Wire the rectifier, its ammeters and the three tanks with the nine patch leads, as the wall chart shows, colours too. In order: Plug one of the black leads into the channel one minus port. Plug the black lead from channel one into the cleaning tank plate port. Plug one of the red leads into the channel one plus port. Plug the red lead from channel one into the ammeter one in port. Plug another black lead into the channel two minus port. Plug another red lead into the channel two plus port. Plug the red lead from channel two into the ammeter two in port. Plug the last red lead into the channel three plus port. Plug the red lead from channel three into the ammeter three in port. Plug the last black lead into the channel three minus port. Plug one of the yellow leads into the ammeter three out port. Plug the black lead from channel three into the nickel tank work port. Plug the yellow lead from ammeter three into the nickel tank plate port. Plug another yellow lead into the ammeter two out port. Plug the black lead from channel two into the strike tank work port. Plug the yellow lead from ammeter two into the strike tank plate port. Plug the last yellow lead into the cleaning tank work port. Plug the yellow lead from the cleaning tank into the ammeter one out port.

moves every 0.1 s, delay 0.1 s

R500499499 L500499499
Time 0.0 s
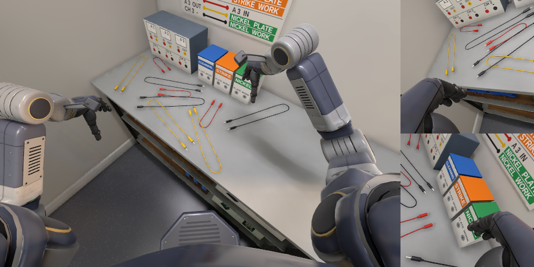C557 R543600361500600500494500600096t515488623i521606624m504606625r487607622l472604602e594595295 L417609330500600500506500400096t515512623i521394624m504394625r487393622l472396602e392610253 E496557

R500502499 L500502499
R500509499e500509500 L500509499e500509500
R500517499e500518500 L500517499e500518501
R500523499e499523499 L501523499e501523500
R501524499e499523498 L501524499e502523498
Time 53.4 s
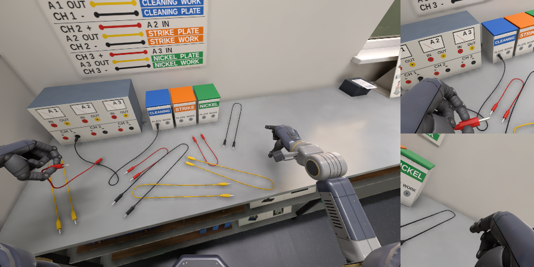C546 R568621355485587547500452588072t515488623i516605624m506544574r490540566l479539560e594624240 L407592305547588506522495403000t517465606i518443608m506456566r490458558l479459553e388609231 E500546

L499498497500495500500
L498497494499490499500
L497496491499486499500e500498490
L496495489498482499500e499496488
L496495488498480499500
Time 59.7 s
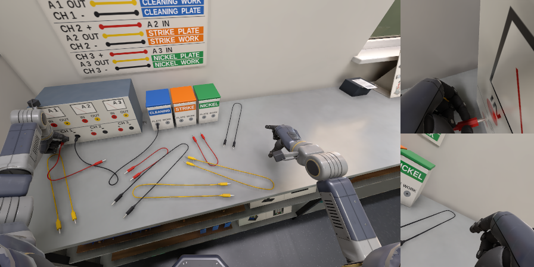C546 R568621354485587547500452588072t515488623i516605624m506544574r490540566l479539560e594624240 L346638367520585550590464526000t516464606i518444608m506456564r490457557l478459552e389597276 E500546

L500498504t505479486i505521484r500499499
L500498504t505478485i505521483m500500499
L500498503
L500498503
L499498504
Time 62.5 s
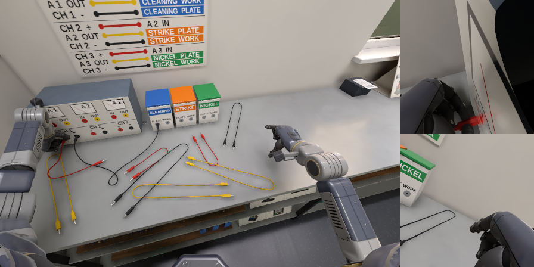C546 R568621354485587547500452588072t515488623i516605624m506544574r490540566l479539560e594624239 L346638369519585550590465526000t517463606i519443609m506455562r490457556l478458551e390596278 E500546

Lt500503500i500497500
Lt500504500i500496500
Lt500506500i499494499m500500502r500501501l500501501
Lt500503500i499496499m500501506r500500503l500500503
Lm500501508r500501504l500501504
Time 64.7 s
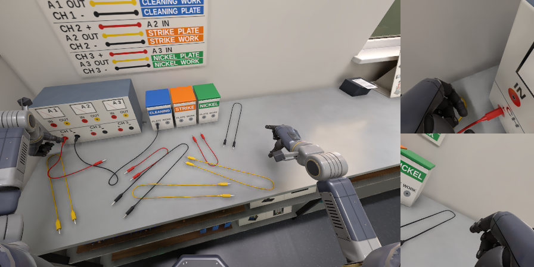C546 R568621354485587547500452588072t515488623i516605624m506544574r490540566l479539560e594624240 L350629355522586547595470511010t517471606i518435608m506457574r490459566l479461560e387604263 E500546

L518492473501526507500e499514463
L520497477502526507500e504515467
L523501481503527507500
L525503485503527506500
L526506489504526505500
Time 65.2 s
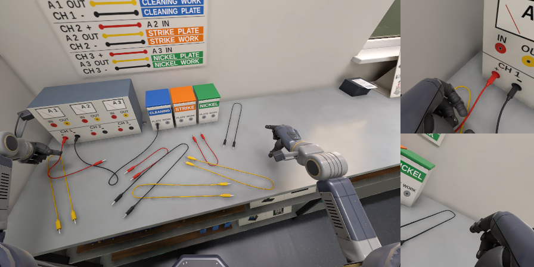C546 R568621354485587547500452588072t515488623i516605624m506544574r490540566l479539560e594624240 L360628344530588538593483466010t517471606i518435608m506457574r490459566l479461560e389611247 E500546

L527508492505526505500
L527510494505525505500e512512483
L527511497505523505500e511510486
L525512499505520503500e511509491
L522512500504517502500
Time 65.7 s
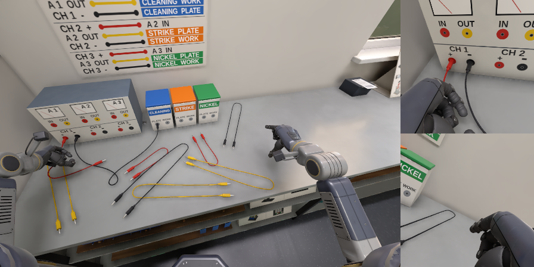C546 R568621355485587547500452588072t515488623i516605624m506544574r490540566l479539560e594624240 L376633341537588530568496427010t517471606i518435608m506457574r490459566l479461560e395618237 E500546

L517512500503512501500
L512510500502507501500
L507506500
hold
hold
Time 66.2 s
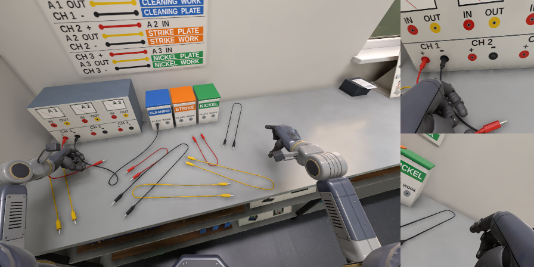C546 R568621355485587547500452588072t515488623i516605624m506544574r490540566l479539560e594624240 L383638341540588527556500417010t517471606i518435608m506457574r490459566l479461560e400622236 E500546

hold
L505503503t500499500i500502499
L510508507t501494498i501506497m500500498r500500499l500500498
L513513509500499499500t500498499i500502499m500500499r500501500l500500499
L513515510t501493498i501506498m500500498r500500498l500500498
L511515508500499500500t500502502i500498502m500500501r500500501l500500501
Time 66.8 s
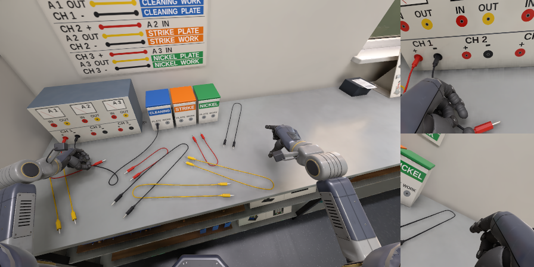C546 R568621355485587547500452588072t515488623i516605624m506544574r490540566l479539560e594624240 L386642344540587527556500417004t518467605i518439606m506457573r490460565l479461559e402623237 E500546

L508513505
L505509503
L502506501
L501504499
L501502499e499500498
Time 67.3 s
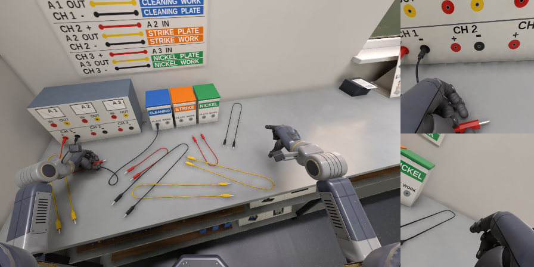C546 R568621354485587547500452588072t515488623i516605624m506544574r490540566l479539560e594624240 L390648347540587527557499418007t518469607i518437608m506457574r490460566l479461560e405626238 E500546

L501502499t499500500
hold
Lt499501500
Lr500501500
hold
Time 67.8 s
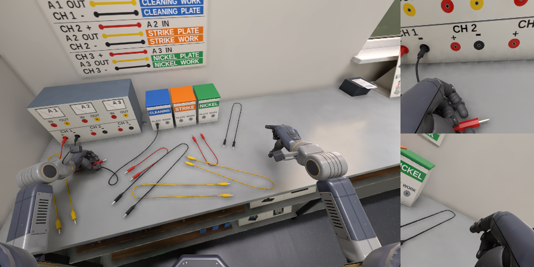C546 R568621355485587547500452588072t515488623i516605624m506544574r490540566l479539560e594624240 L390649347540587528557500418007t518469606i518437608m506457574r490459566l479461560e405625238 E500546

Lt499499501i500502500
Lt499496501i500505500
hold
Lt499496500i500505500
Li501505500
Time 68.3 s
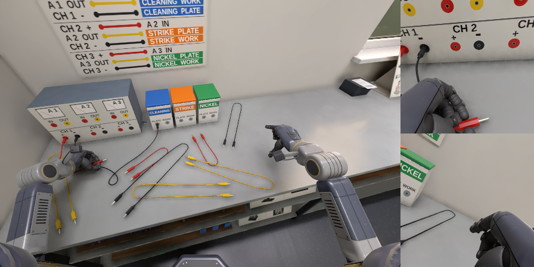C546 R568621355485587547500452588072t515488623i516605624m506544574r490540566l479539560e594624240 L390648347540587527557500418003t518467607i518441608m507457574r490460566l479461560e404625238 E500546

Lt500497500i501503500
Lt500499499i501502499r500500499
Lt500495497i501505497m500500498r500500498l500500498
Lt500493496i501507496m500500497r500500497l501500497
Lm500500497r500500497
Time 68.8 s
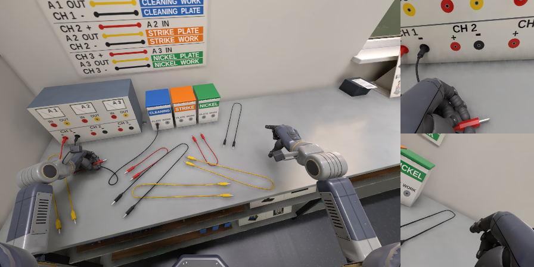C546 R568621355485587547500452588072t515488623i516605624m506544574r490540566l479539560e594624240 L390649347540587528557500418001t518467607i519444608m507457574r490460566l479461559e405625238 E500546

L500501499m500500497r500500497l501499497
Lm500500497r500500497
Lt500493497m500500497r500500497l500500498
Li501506497m500500497r500500497l500500498
L500497499
L500491499m500500497r500499497l500499498
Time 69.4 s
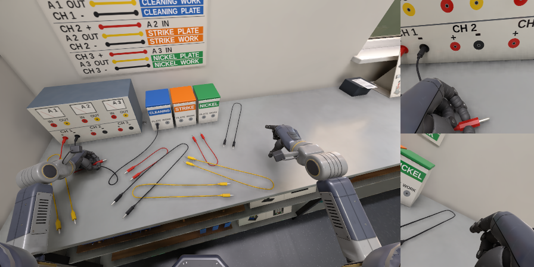C546 R568621355485587547500452588072t515488623i516605624m506544574r490540566l479539560e594624240 L390649347540587527557500418000t518466606i519445608m507457567r490460560l479460554e405625238 E500546

L500484499
L499479499501499500500m500500497r500499497l500499498
L494476497501497500500
L488473495500494500500
L480474492499489500500m500499499r500499499l500499499e488491499
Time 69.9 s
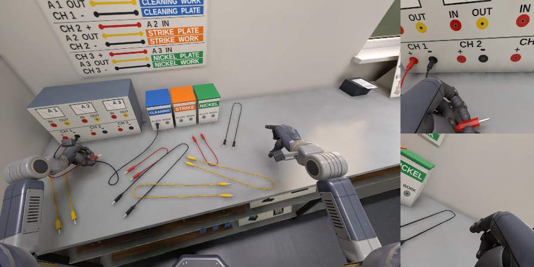C546 R568621354485587547500452588072t515488623i516605624m506544574r490540566l479539560e594624240 L388638346539587529560500420000t518466606i519445608m507457564r490459557l478459552e402624239 E500546

L473477490499483500500e490492498
L469479489499478500500e493494501
L468479490499475500500m500499499r499499499e493494505
L469480493499473499500e492493509
L469481495499472499500e489490513
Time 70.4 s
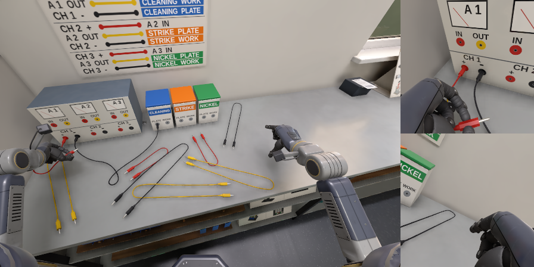C546 R568621355485587547500452588072t515488623i516605624m506544574r490540566l479539560e594624240 L371626342526588540586498449001t518466606i519445608m507455563r490458556l478458551e397620239 E500546

L469483500499473500500
L469484505499473500500
L472488513499473500500
L475493522499475500500
L481496527499478500500e491477540
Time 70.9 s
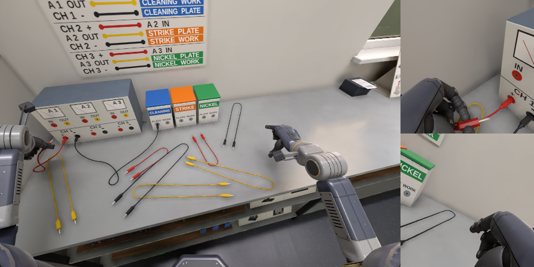C546 R568621355485587547500452588072t515488623i516605624m506544574r490540566l479539560e594624240 L352618347502588547600497503001t518466606i519445608m507455562r490457556l478458551e390610256 E500546

L486499528499480500500e495477539
L490500526500485500500
L494500523500490500500
L496501517500494500500
L497500513
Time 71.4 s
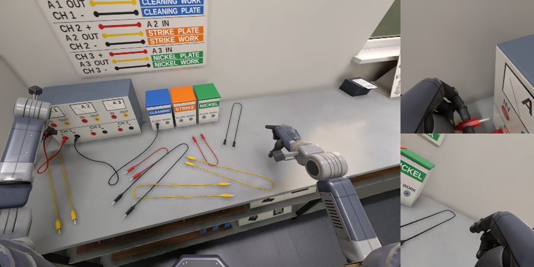C546 R568621354485587547500452588072t515488623i516605624m506544574r490540566l479539560e594624239 L347618360491589545596496527001t518466606i519445608m507455562r490457556l478458551e389601271 E500546

L499499507
L500499502
hold
hold
L501499501
L501499502500499501500
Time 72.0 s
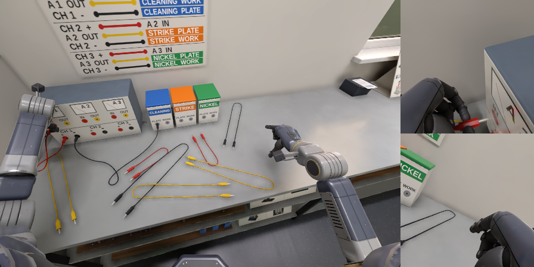C546 R568621354485587547500452588072t515488623i516605624m506544574r490540566l479539560e594624240 L346619363490589545596496528001t518466606i519445608m507455562r490457556l478458551e390599275 E500546

L500498503
L500499503
L500499502
L500498502
L500498502
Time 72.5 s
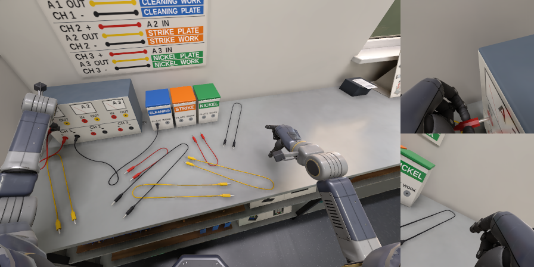C546 R568621354485587547500452588072t515488623i516605624m506544574r490540566l479539560e594624239 L346619365489589545596497529001t518466606i519445608m507455562r490457556l478458551e390598276 E500546

L500499502
hold
hold
hold
L501499499
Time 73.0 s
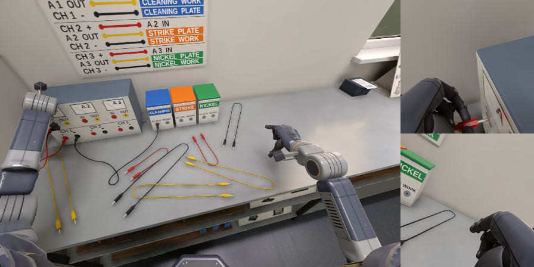C546 R568621354485587547500452588072t515488623i516605624m506544574r490540566l479539560e594624240 L345619366489589545596497529001t516466606i519445608m507455562r490457556l478458551e390598277 E500546

L501499497
L501499495
L501499495t501495498i500505498r500499500
L501499496m500500501
hold
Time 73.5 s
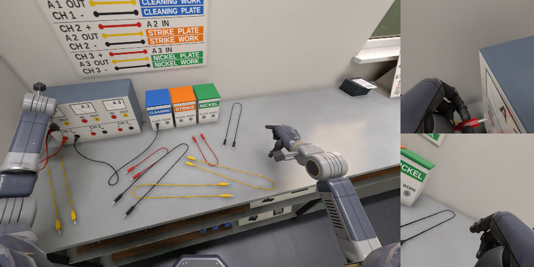C546 R568621354485587547500452588072t515488623i516605624m506544574r490540566l479539560e594624239 L346618364489589545596497529001t517466606i519445608m507455562r490457556l478458551e390599276 E500546

hold
hold
L501498499498500499500
L501498500497500499500
L500498501i501505497
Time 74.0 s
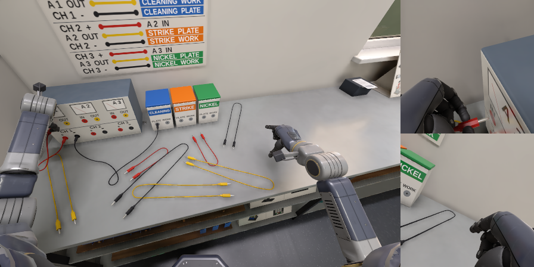C546 R568621354485587547500452588072t515488623i516605624m506544574r490540566l479539560e594624239 L346618364490589544596497529001t517466607i519445608m507455563r490457556l478458551e390598276 E500546

L500498502
L500499502
L500499502i501506497
L499499502
L500499501
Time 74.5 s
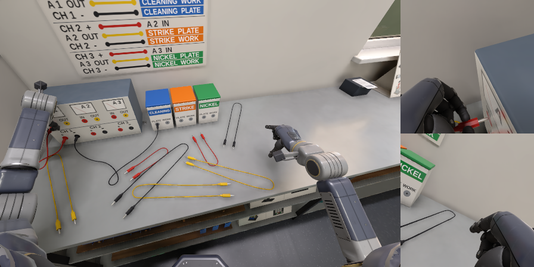C546 R568621354485587547500452588072t515488623i516605624m506544574r490540566l479539560e594624239 L346618365490590542596497529001t517466607i519445608m507455563r490457556l478458551e390597278 E500546

hold
hold
hold
L500499501500501500500t501492496i501507495
L500498502t502486493i503513492m500501501r500501501l501501501
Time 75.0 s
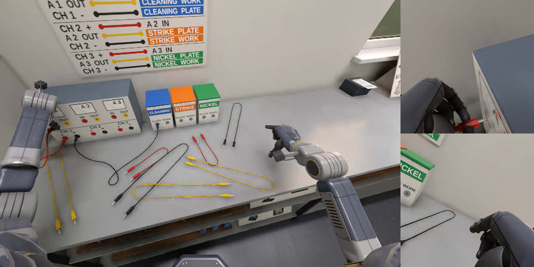C546 R568621354485587547500452588072t515488623i516605624m506544574r490540566l479539560e594624239 L346618366490590542596497529001t517466607i519445608m507455563r490457556l478458551e391597279 E500546

L500498502500501500500t503480488i504518487
L500498503t503478487i504519486
L500498503t504477485i505521484m500499499r500499499l500499500
L500498504i505521483l500499499
L500498504
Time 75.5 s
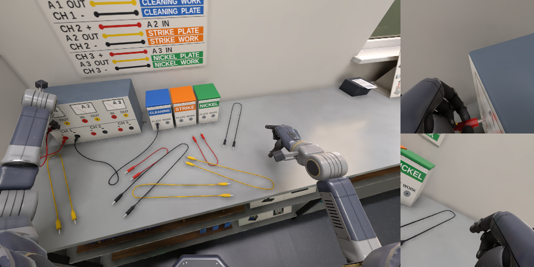C546 R568621354485587547500452588072t515488623i516605624m506544574r490540566l479539560e594624240 L345618367491590542596497528000t517465607i519445609m507456564r490458557l478459552e391596280 E500546

L499498505
L499498504
L500498504
L499498505
L499497506
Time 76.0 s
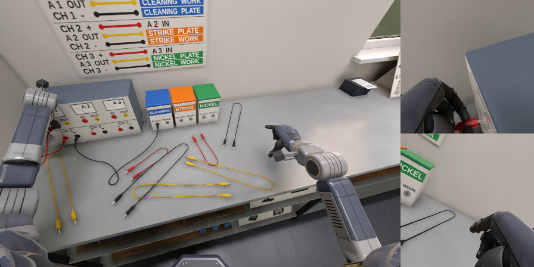C546 R568621355485587547500452588072t515488623i516605624m506544574r490540566l479539560e594624240 L345618368491590542596497528000t516465606i519445609m507455563r490457556l478458551e391595281 E500546

L499498506
L499498507
L499498507
L499498507
L498498508
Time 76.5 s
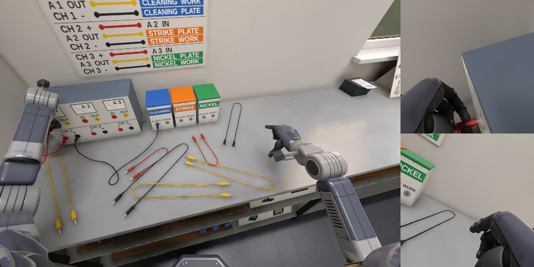C546 R568621355485587547500452588072t515488623i516605624m506544574r490540566l479539560e594624240 L345618370491590542596497528000t515464606i519445609m507455563r490457556l478458551e391594282 E500546

hold
L499497505
hold
hold
hold
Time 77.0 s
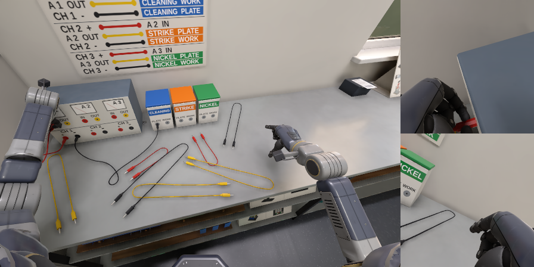C546 R568621355485587547500452588072t515488623i516605624m506544574r490540566l479539560e594624240 L344619371491591542596497528000t515464606i519445609m507455563r490457556l478458551e392594283 E500546

L500497502e497496498
L501497498502500501500e496500495
L501497496
L501497495
hold
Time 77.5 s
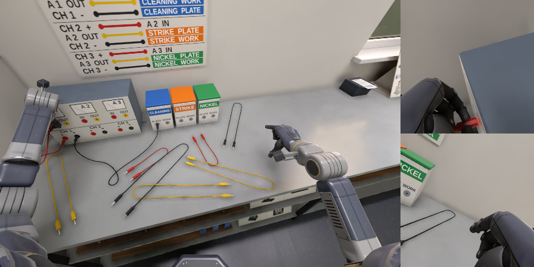C546 R568621354485587547500452588072t515488623i516605624m506544574r490540566l479539560e595624239 L345619369490590543596497528000t516464606i519445609m507455563r490457556l478458551e391594280 E500546

hold
L501498498
hold
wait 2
Lt503480487i504519486
Lt501491495i502509495
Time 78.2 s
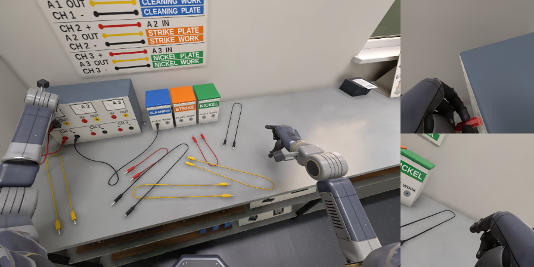C546 R568621354485587547500452588072t515488623i516605624m506544574r490540566l479539560e594624239 L345619369491590543596497528000t517464606i519445609m507455563r490457556l478458551e391595280 E500546

Lt500501500i500499500
Lt500502500i499498500
Lt500504500i499497499
Lt500504500i499496499
Lt500505500i499493499m500501504r500502503l500501503
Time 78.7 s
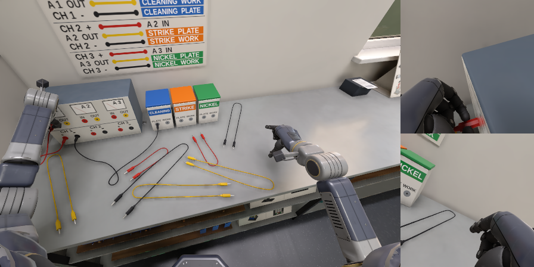C546 R568621354485587547500452588072t515488623i516605624m506544574r490540566l479539560e594624239 L345618369490590543596497528003t517466606i518443609m507455563r490457556l478458551e391595280 E500546

Lt500501500i499495500m500502507r500503504
Lt501500500m500502507r500502506l501502506
Lm500500507l500501503
Lr500500503l500500503
Lm500500504r500500502l500500502
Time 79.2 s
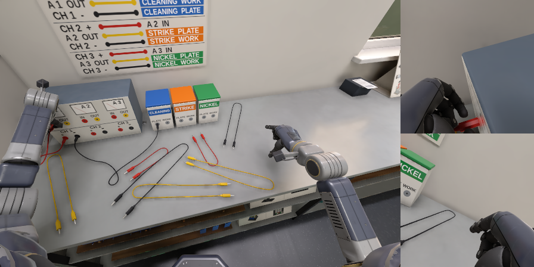C546 R568621354485587547500452588072t515488623i516605624m506544574r490540566l479539560e594624239 L345618369490590543596497528007t517469607i518437608m507457570r490460562l478460556e391595280 E500546

Lr500500502
L501498498t500502500i500499499r500500502
L502493492r500500502l500500501
L504486484r500500502
L505482477495504499500i500499500
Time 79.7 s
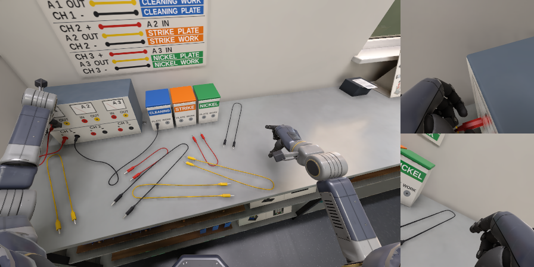C546 R568621354485587547500452588072t515488623i516605624m506544574r490540566l479539560e594624239 L345616367490590543596497528009t518471606i518436607m507457574r490460565l478460558e390595279 E500546

L506481473489510497500
L506483473484515497500l501501501
L506487474480518498500
L506491475477519499500e489483494
L507495475477519500500
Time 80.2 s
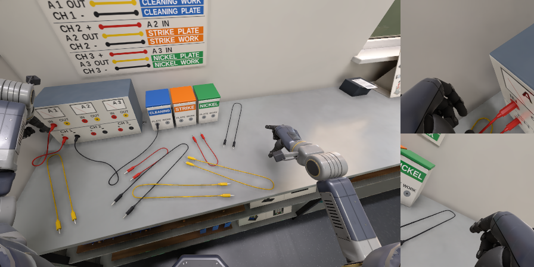C546 R568621354485587547500452588072t515488623i516605624m506544574r490540566l479539560e594624240 L349608351501599513600498501010t518471606i518435608m507457574r490460566l479461559e384590273 E500546

L507500475477519502500
L507504475477519504500
L508509475478519505500
L509513473479519506500
L511517470480518508500e494505478
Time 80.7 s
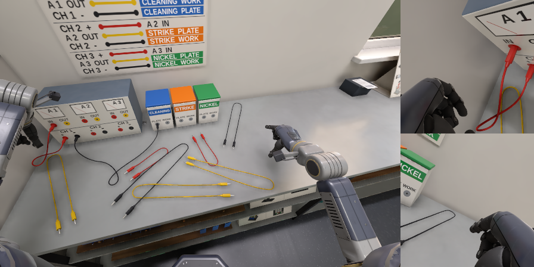C546 R568621354485587547500452588072t515488623i516605624m506544574r490540566l479539560e594624240 L352611337493597475595499468010t518471606i518435608m507457574r490460566l479461560e381588268 E500546

L512519467482517509500
L512520468486514507500
L511520471491509505500
L509517478495505503500
L506513485497502501500
